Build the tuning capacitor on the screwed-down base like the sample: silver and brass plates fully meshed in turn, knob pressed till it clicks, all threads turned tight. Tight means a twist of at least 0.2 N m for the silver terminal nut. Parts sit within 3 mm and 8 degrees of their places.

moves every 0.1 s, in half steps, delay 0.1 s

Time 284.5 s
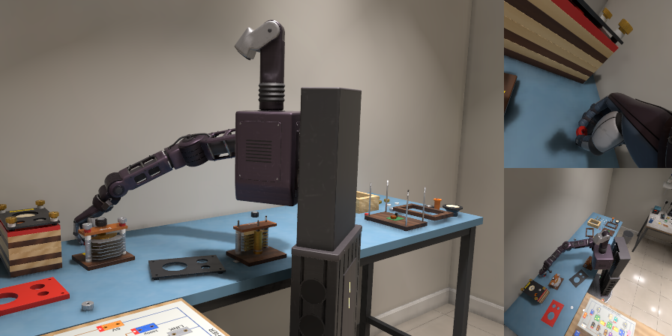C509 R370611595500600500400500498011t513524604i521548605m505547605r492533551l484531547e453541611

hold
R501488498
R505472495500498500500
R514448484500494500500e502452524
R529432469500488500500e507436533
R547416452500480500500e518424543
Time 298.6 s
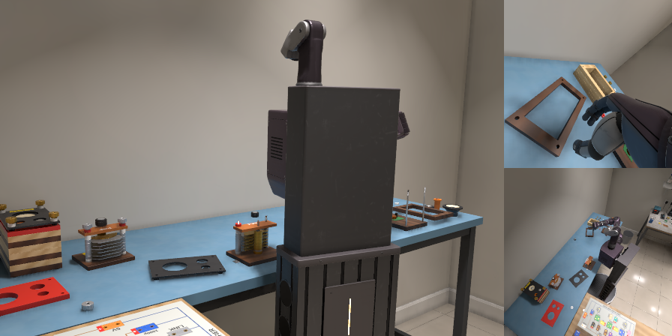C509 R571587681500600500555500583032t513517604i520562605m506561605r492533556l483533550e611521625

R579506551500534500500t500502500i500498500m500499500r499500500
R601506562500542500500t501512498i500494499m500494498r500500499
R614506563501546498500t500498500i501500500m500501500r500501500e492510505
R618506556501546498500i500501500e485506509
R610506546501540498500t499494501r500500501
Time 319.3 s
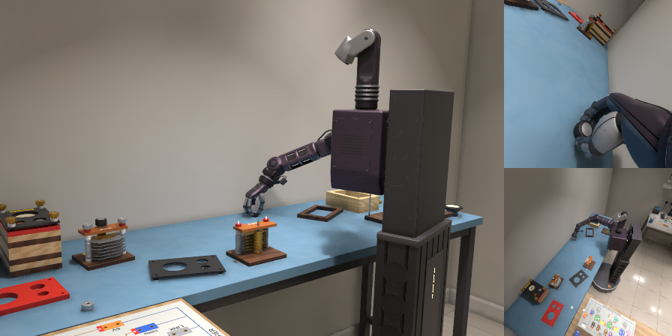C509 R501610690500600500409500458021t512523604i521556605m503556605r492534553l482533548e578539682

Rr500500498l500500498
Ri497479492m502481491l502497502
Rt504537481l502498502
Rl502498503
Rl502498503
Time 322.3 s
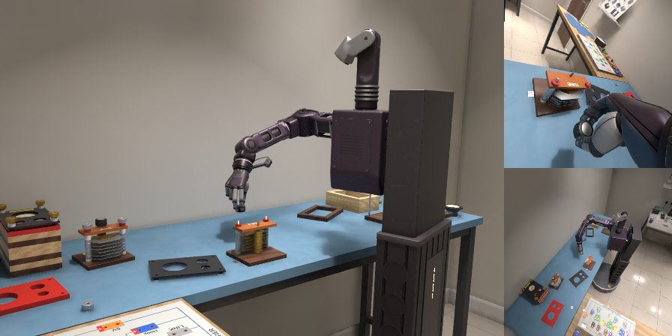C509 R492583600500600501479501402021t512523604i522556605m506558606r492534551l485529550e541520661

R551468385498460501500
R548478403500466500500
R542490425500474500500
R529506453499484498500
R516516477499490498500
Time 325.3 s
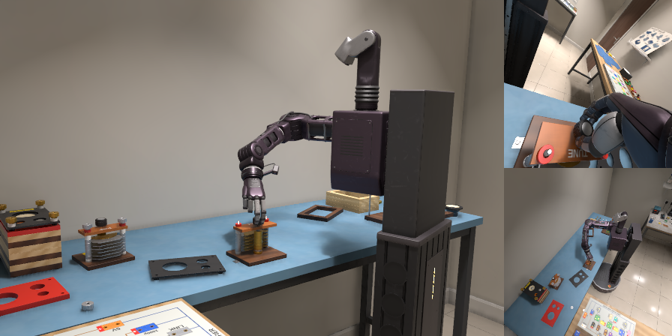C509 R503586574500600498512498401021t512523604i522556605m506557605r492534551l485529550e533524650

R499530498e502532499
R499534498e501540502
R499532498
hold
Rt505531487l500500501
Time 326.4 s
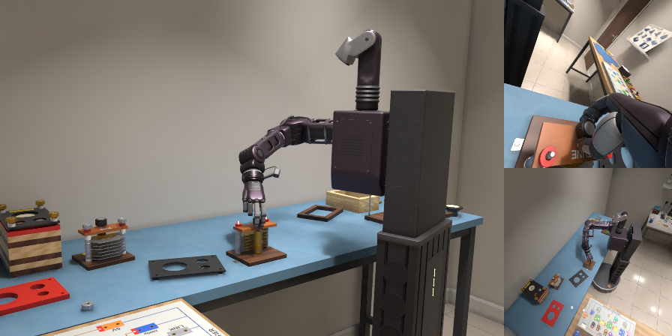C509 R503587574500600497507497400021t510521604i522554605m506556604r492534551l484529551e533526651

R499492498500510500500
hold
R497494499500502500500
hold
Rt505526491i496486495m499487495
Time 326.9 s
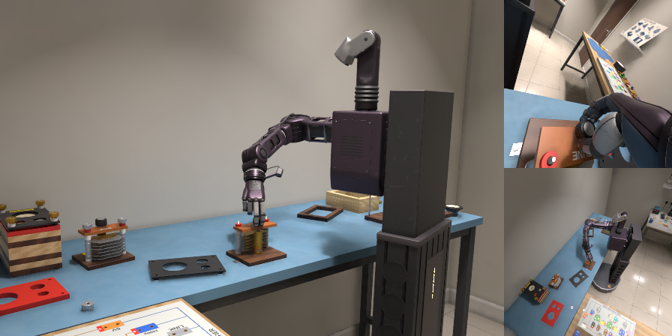C509 R504587574500600497501497400021t509521604i522554605m506556605r492534551l484529551e534525652

R499496498t502510498i499495499m500495499
R497496499t500499500i500501500m500501500
Rt500497500i500503500m500503500
Rt500496500i500505500m500505500
R500496500t501489500i500512500m500512500r500500502l500501500
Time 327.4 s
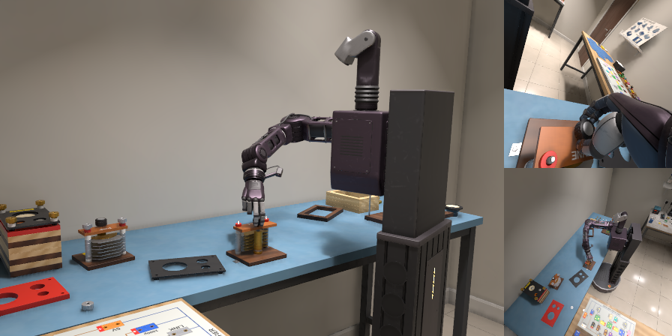C509 R503587574500600497500497400027t509519604i523557605m506559605r492534551l484529551e534525652

R502494499t502492500i498512500m500508500r500500503
R502476499t503495500i498507500l499503499
R499454498e504464502
R490448503500506500500i499499500r500500502l500501500e504462502
R475456510502512499500t501501500l500501500
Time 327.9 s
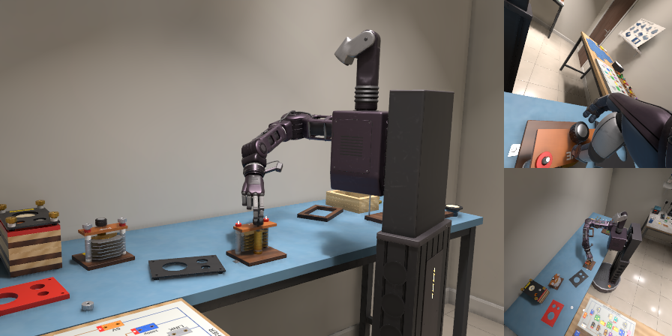C509 R503580574500600498500498400044t512511604i521568605m506567605r492534554l483531550e534519652

R451478526502524499500l500501500
R427502542500536500500l500501500
R417524553501542502500l500501500
R423538554501540502500e497514499
R442544543501532502500
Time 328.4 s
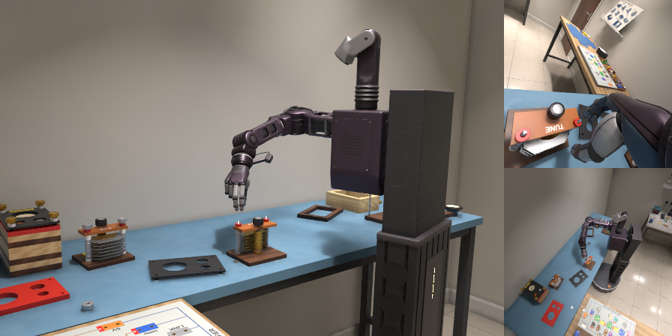C509 R487579584500600498473498404043t512512604i520567605m506567605r492534555l482533550e535520654

R461542529501522502500
R483528514
R493510504
hold
R501500497502500499500
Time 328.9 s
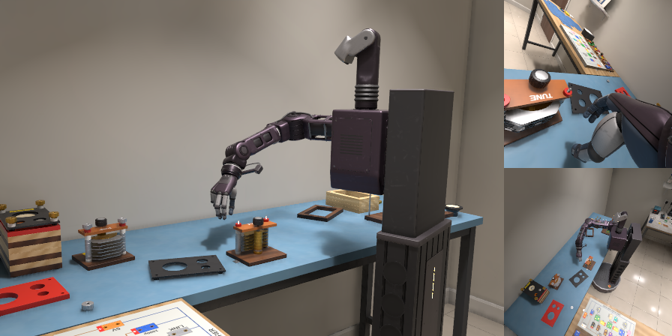C509 R479586590499600498460498408043t513512604i520567605m506567605r492534555l482533550e535523654

hold
hold
hold
B500506506
B500516517
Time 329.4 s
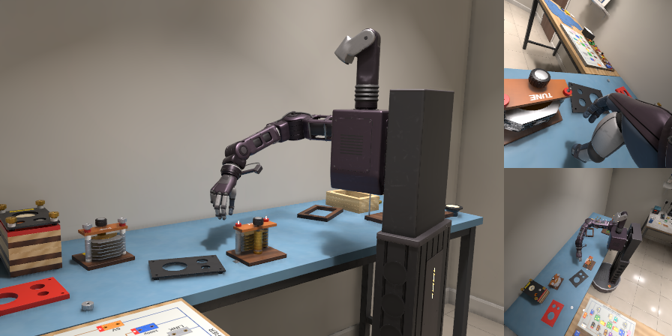C509 R479586589500600499461499408043t513512604i520567605m506567605r492534555l482533550e534523652

R499500494 B501529531
B500540544
B500550554
B499558562
B499563568
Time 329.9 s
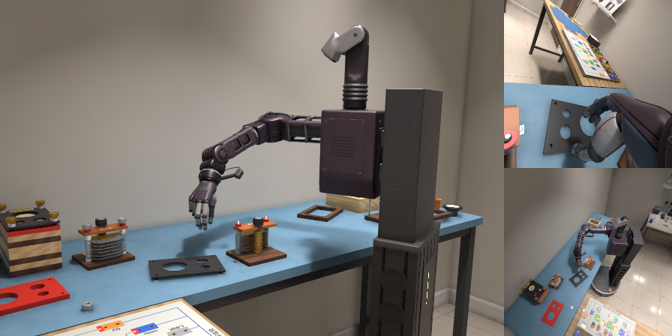C509 R464586552500600499477499403043t513512604i520567605m506567605r492534555l482533550e507523624

B498565571
B498565571
B498564569
B499558564
B499550555
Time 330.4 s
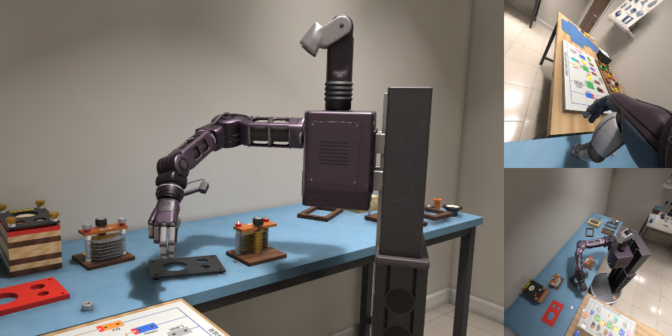C509 R452586493500600499502499400043t513512604i520567605m506567605r492534555l482533550e476523575

B500542546
B500531534
B500518520
hold
hold
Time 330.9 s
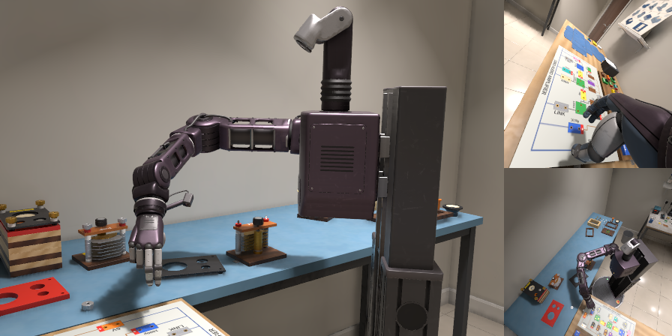C509 R453586467500600500513500401043t513512604i520567605m506567605r492534555l482533550e467523551

hold
hold
hold
hold
hold
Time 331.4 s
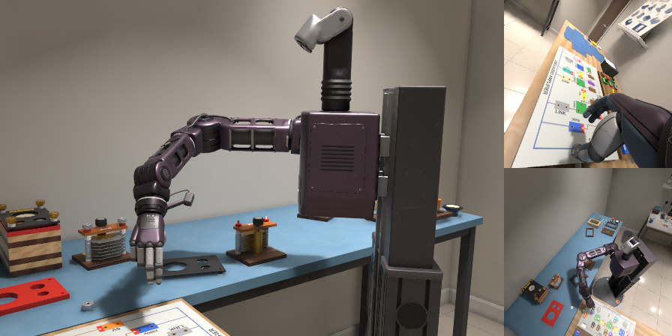C509 R453586469500600499512499401043t513512604i520567605m506567605r492534555l482533550e468523552

hold
R474506504500510500500t500503500i500499500m500499500
R444514509500522500500t501512499i499494500m500494499r500500499l500500499
R412522519500536500500t500507500i499496500m500497500r499500500
R390528529502546500500t501516497i499491499m499492498r500500498l500500498e500518490
R378530541502550502500t500494501i500502500m500502501r500500501l500500501e500520486
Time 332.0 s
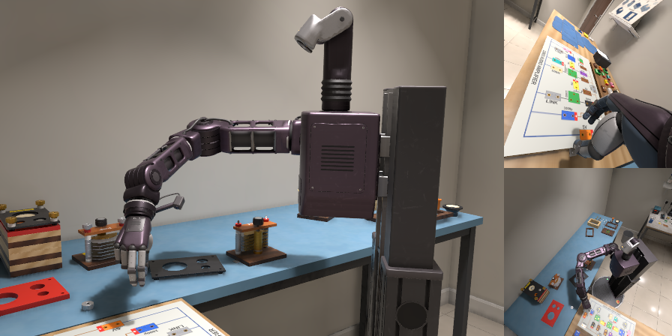C509 R439590472501600499493499400031t513520604i519563605m506563605r491534555l482533550e468527551

R381530545500548502500l500500501e500526482
R391528547500542502500m500504501e504538482
R410526543502536502500e504548476
R436526533502526502500e506546476
R464524520502516502500e506538480
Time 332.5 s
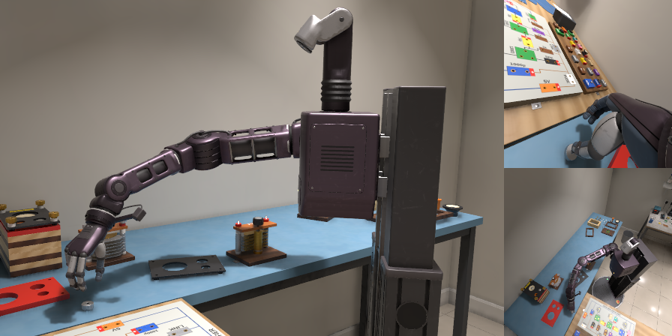C509 R411597483500600500457500410039t513514605i520565605m505565605r492534555l482533550e468537545

R486516508500508502500
hold
hold
hold
hold
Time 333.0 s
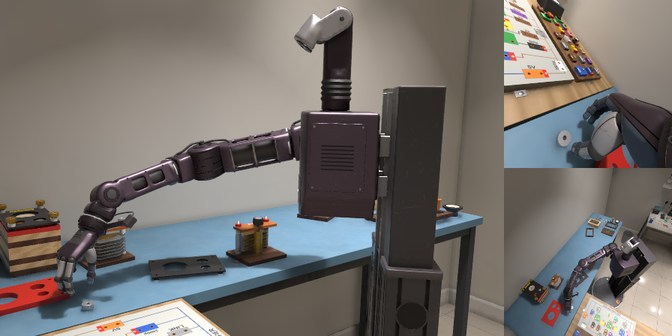C509 R408600485500600500452499412039t513513605i520565605m505565605r492534556l482533550e469540544

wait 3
R512514500
R520530502e504524516
R520536504e506534514
R516536504e508534508
R510532500e506530496
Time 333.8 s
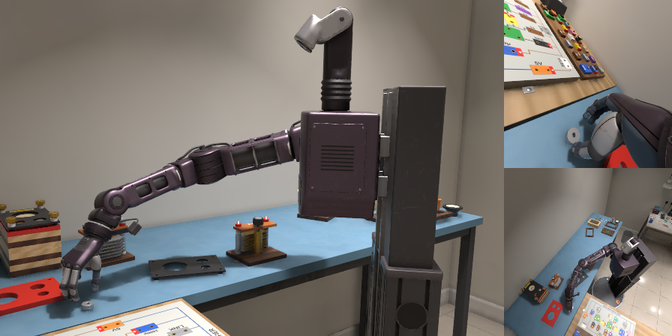C509 R411606486500600500452499412039t513513605i520565605m505565605r492534556l482533550e470546547

R504526498502500500500
R502514498
hold
R502500500
hold
hold
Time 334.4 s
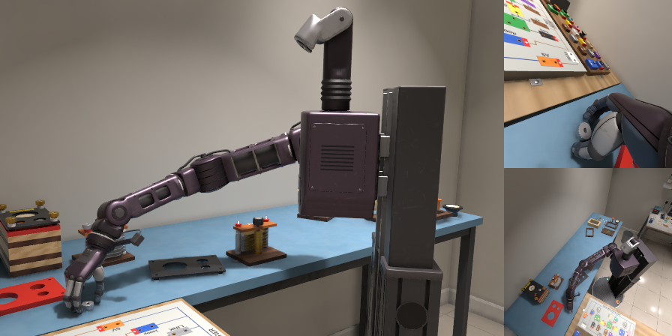C509 R411611486500600500452500412039t513513605i520565605m505565605r492534556l482533550e471548546

hold
Rt500507500i500495500m500495500
hold
Ri500495500m500495500
Rt500506500i500495500m500495500
Rt500505500i500495500m500495500
Rt499505500i500495500m500495500
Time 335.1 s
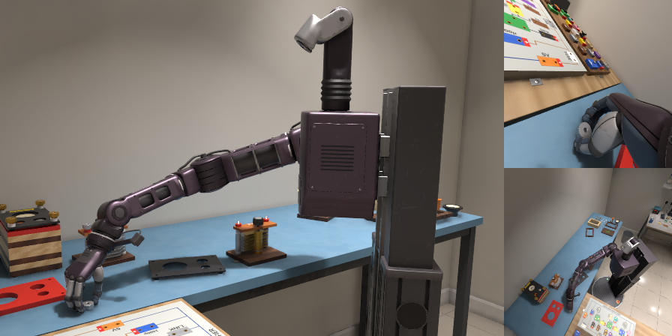C509 R411611486500600500452500412024t513522605i520558605m505558605r492534556l482533550e471548546

Rt499505500i500495500m500495500
Rt500503499i500499500m500499500
Rt501509498i500497499m500497499r500500499l501500499
Rt502514495i499495498m500495497r500500497l501500498
Rt502516495i499492498m500493497
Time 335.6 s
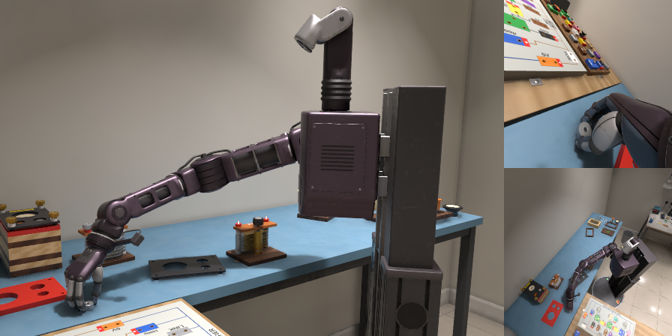C509 R411611486500600500452500412019t513524605i520556606m505556606r492534555l482533550e471548546

Rm500493497l501500498
Rt502515495i499491497m500492497r500500498l500500498
R502498500r500500498
Rr500500498l500500498
hold
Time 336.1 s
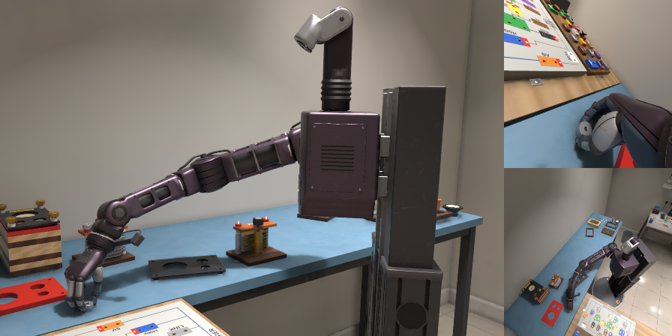C509 R411611486500600500452500412018t513525604i520555605m505555605r492534551l482533547e471548546

Ri499492498r500500498l501501498
Rl501499501
hold
hold
Rl501499502
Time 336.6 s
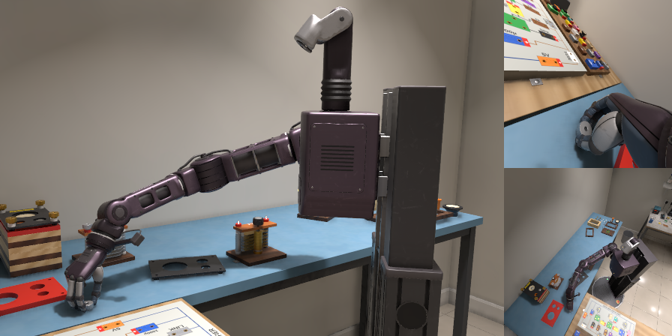C509 R411611486500600500452500412017t513525604i521555605m505555605r492534550l483532547e471548546

hold
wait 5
R502486498
R502472498500498500500
R510452492500492500500
R522436486500484500500
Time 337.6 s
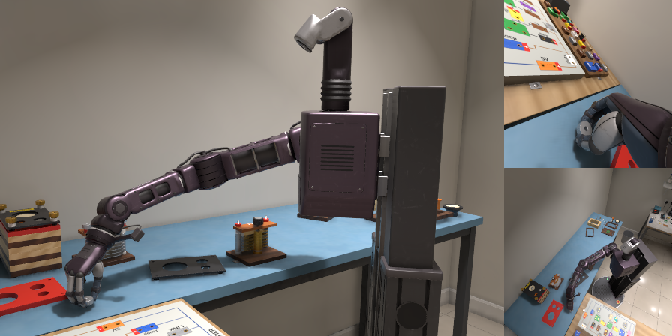C509 R412605485500600500455500411017t513525604i521555605m505555605r492534550l483531548e470545548

R540420476500472500500
R556406467500462500500e490452518
R562402465500456500500e490446510
R562404467500456500500
R550422473500464500500
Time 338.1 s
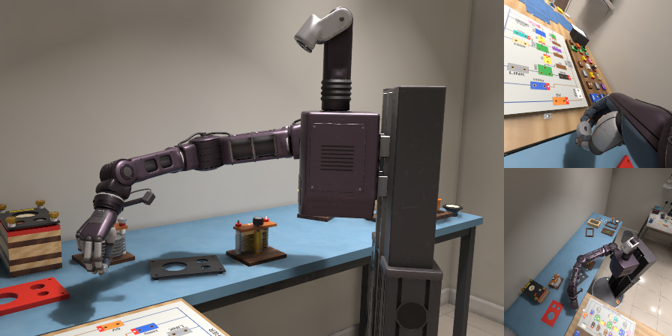C509 R425582478499600500485500401017t513525604i521555605m505555605r492534550l483531548e468533552

R536444480500476498500
R520470490500488498500
hold
R502498498500498500500
hold
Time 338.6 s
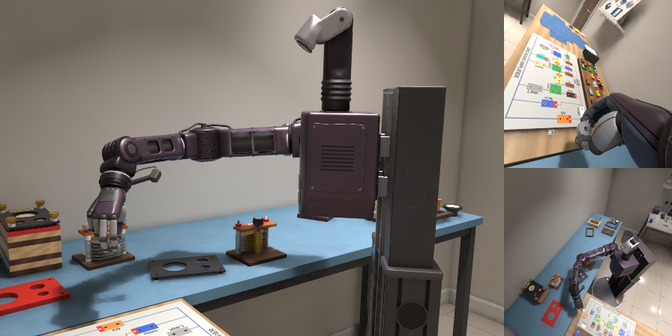C509 R430574476499600500497500400017t513525604i521555605m505555605r492534550l483531548e468530552

R502500498
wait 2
B499498499
B495491496
B490482491
B484472487
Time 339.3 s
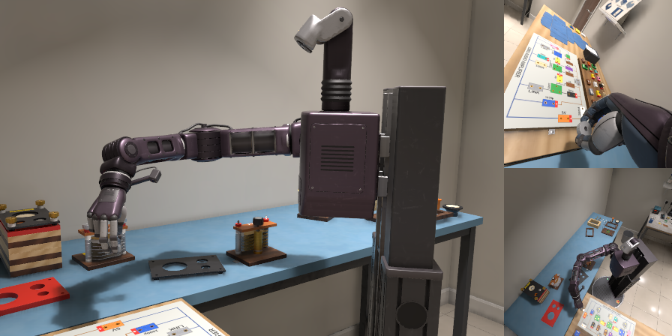C509 R431575478500600501497501400017t513525604i521555605m505555605r492534550l483531548e471530556

B479464483
B474456479
B471450476
B469446474
B467443473
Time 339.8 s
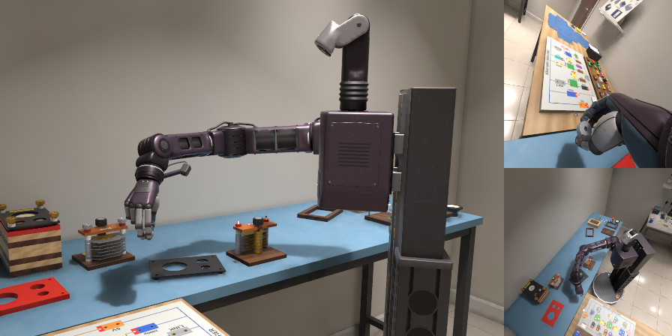C509 R446575507499600501489501401017t513525604i521555605m505555605r492534550l483531548e493530584

B466442472
B465441471
B466442472
B468446474
B471451477
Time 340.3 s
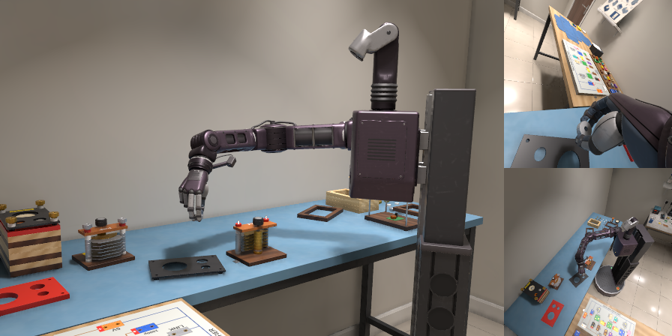C509 R470574547499600500479500402017t513525604i521555605m505555605r492534550l483531548e524530617

B475458480
B480465483
B485473487
B490482491
B495491496
